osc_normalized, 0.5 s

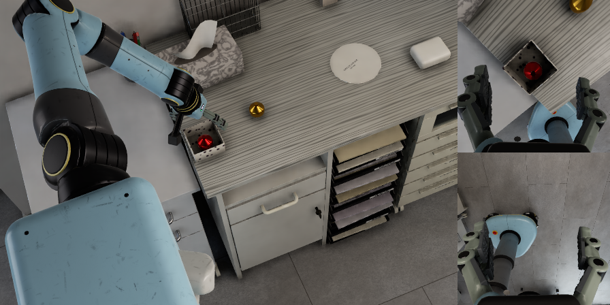R 515 -241 220, 0 0 -100, 0 -100 0, 104. L 254 575 121, 18 19 -96, 72 -69 0, 104. Camera 135 -303 1445, 10 50 -86, 93 -36 -10

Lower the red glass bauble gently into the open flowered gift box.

done
